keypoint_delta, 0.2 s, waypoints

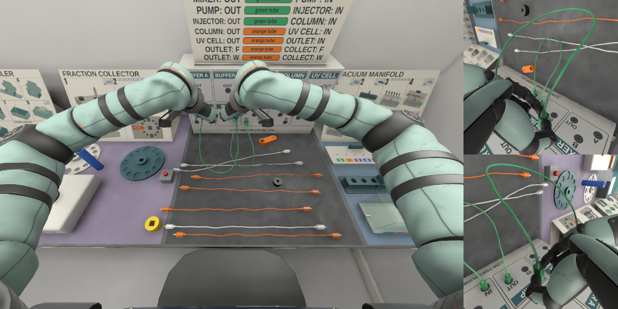R 16 322 421, 29 64 71, -91 41 0, 3, tips 15 27 91, 15 49 92, 6 38 52. L -96 327 422, -33 62 71, -89 -46 -1, 3, tips 15 -27 91, 16 -49 92, 6 -38 52. Base. Head 0 46. Camera 1391, 0 78 62, 100 0 0

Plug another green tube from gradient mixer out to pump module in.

R501506501495501500504497500t501507496i501493497m500500500 L502532497501490508493487509t500492496i501507496m500500500 B500500500
